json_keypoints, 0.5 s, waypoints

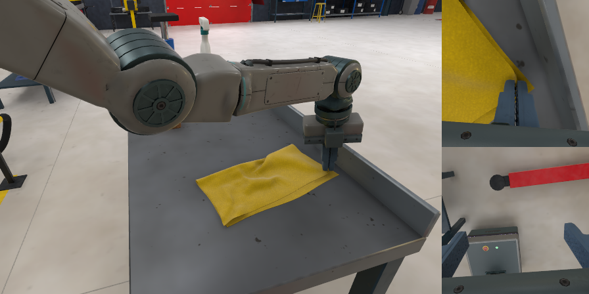R 725 -239 1084, 0 0 -100, 0 -100 0, 110. L 746 464 904, 15 0 -99, 88 -45 13, 2. Camera 369 53 1260, 24 82 -52, 96 -29 -1
{"right": {"points": [724.8, -238.9, 1204.1, 724.6, -174.1, 1084.0, 724.5, -304.1, 1084.2]}, "left": {"points": [728.4, 463.6, 1023.2, 755.5, 459.0, 905.9, 736.4, 468.7, 903.1]}}

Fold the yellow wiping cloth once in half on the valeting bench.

{"right": {"points": [724.5, -238.9, 1204.3, 724.3, -174.1, 1084.1, 724.2, -304.1, 1084.4]}, "left": {"points": [728.2, 463.6, 1035.2, 761.7, 455.9, 918.8, 730.2, 471.9, 914.2]}}
